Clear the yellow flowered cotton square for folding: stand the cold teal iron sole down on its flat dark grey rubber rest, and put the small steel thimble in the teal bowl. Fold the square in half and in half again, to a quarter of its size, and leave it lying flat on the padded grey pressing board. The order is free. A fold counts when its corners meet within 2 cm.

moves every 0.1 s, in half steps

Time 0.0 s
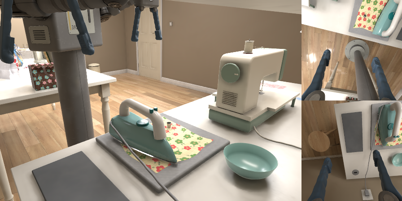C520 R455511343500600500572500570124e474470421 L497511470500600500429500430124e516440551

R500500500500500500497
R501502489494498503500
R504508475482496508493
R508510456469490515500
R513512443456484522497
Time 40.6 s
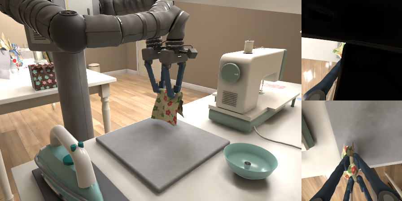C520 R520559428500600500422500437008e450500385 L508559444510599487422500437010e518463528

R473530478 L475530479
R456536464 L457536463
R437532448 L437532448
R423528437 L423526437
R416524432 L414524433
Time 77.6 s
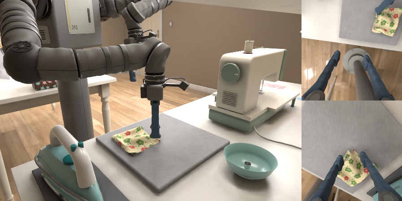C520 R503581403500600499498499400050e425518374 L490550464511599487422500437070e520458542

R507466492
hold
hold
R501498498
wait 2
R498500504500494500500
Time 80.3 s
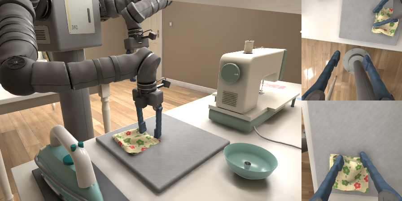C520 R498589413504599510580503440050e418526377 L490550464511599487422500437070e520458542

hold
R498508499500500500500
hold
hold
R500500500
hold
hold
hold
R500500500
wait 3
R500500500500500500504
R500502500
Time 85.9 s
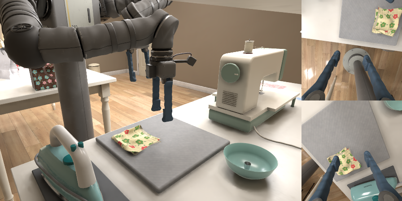C520 R508564399500600500534500406075e429508372 L490550464511599487422500437070e520458542

hold
hold
R494516511500496500470
R489536521498492499460
R482566533498492499460
R479588539498494499460
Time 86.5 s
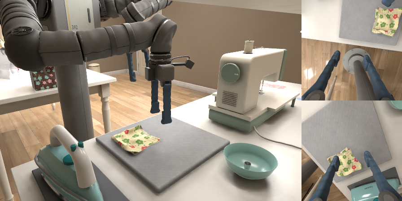C520 R507568401500600499536499407075e429510372 L490550464511599487422500437070e520458542

R479600539
R482598533500500500463e483562527
R488584523
R492566511
R497548505
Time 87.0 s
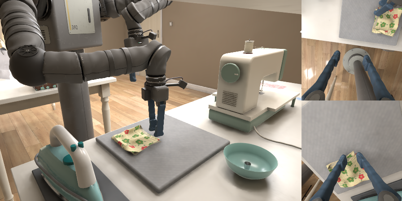C520 R503585407500600499537499407029e426521377 L490550464511599487422500437070e520458542

R499534502
R500524500
R501518498
hold
R498510499
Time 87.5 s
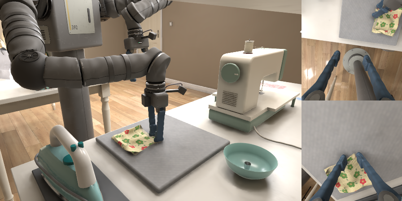C520 R504589407500600499537499407029e425523378 L490550464511599487422500437070e520458542

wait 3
R498510499500500500497
R498510499500500500492
R499512497
R499512497500500500490
R500512496
R500510496500500500492
R500510496
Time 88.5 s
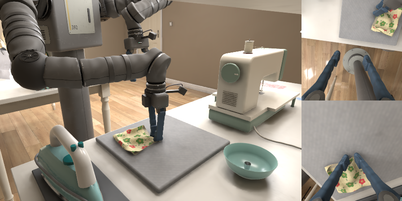C520 R504590406500600499537499407013e425523378 L490550464511599487422500437070e520458542

R500510496
R500510496
R498510495
R498510495
hold
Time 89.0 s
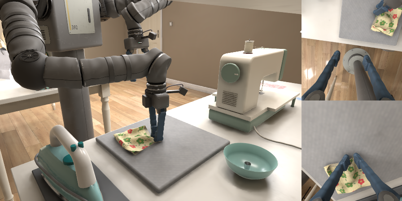C520 R504590406500600499537499407012e425523378 L490550464511599487422500437070e520458542

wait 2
R498500499
R497492501500500500512
R499482502
R500470500500500500530
R504454497
R507442490500500500526
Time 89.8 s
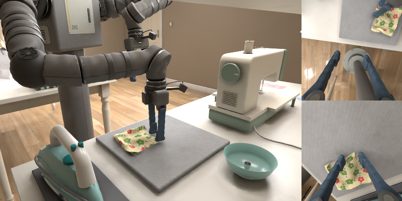C520 R504586406500600499537499407042e426521377 L490550464511599487422500437070e520458542

R511436488
R513440484
R512458486
hold
hold
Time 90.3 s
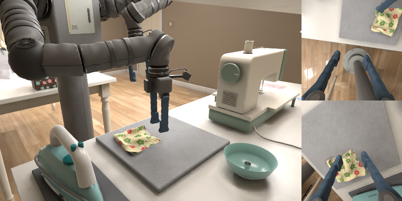C520 R506576403501600499537499407057e428516375 L490550464511599487422500437070e520458542

hold
hold
R504492493
R509484484500500500506
R518466467
R525450450500500500513
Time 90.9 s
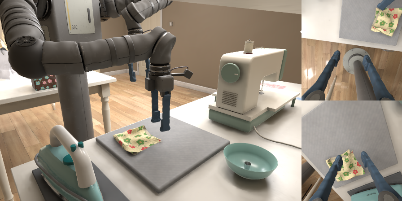C520 R507574401501600499537499407057e428514374 L490550464511599487422500437070e520458542

R534434434
R538426425500500500514
R539424424
R536428429
R529444443
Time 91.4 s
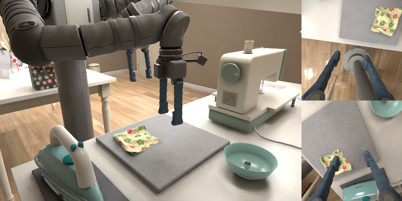C520 R514561388500600500537500407074e432506373 L490550464511599487422500437070e520458542

R520460459
R512478477
R506488489498500499503
R502496496498500499503
R500498500498500499503
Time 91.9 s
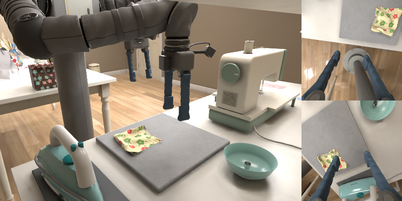C520 R517555382501600499537499407074e434502373 L490550464511599487422500437070e520458542

R500500500500500500503
hold
hold
hold
hold
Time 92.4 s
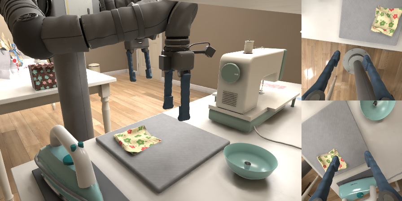C520 R517555382501600499537499407077e434502372 L490550464511599487422500437070e520458542

hold
hold
hold
hold
hold
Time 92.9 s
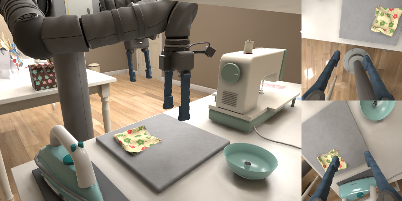C520 R517555382501600499537499407077e434502373 L490550464511599487422500437070e520458542

done
